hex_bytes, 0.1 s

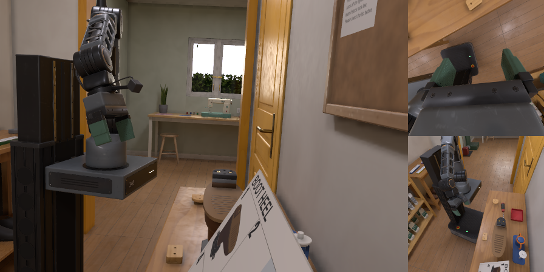R -206 126 783, 34 93 -15, -30 -5 -95, 94. Base. Camera 390, 1 14 99, 100 -5 0

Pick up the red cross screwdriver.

88A80E83E7D47AB5E2000800800800
